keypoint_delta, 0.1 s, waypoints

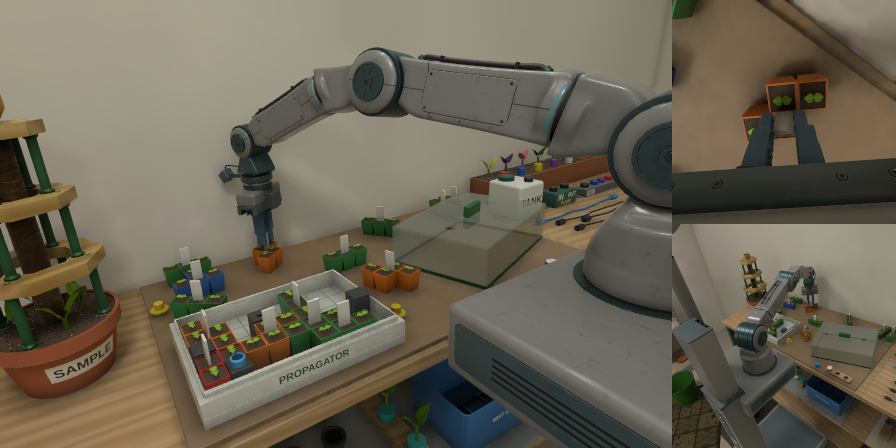R -188 348 907, 0 100 1, 38 -1 92, 19. Camera 1206, -2 34 94, 100 7 0

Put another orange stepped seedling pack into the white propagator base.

R507466461503501504494500498
